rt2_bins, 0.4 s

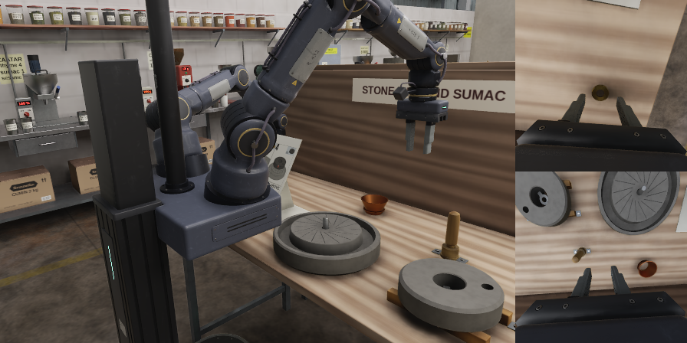R 470 -379 282, 0 0 -100, 0 100 0, 36. L 619 343 36, 0 0 -100, 0 100 0, 58. Base. Camera -425 -869 521, 58 76 -29, 79 -62 -4

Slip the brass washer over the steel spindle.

0 128 128 128 128 128 128 173 124 126 117 128 128 128 121 128 128 128
